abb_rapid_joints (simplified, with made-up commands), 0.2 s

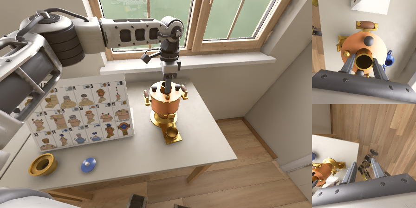R joints 0 125 17 119 -52 87 80, 319 -320 364, 0 0 -100, -73 -68 0, 42. L joints 97 13 -98 69 -81 87 161, 524 47 219, 0 0 -100, 96 28 0, 49. Torso joints 400. Base. Head 11 46. Camera 119 15 524, 68 13 -72, 19 -98 0
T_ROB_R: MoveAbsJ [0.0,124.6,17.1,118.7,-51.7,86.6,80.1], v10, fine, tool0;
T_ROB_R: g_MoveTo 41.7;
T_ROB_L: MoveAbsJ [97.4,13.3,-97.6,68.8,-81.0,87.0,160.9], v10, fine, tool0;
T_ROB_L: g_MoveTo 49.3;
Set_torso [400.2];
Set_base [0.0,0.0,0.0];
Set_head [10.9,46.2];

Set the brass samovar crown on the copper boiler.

T_ROB_L: MoveAbsJ [97.4,13.3,-97.7,68.8,-81.0,86.9,162.9], v10, fine, tool0;
T_ROB_L: g_MoveTo 39.3;
Set_base [0.1,0.0,0.0];
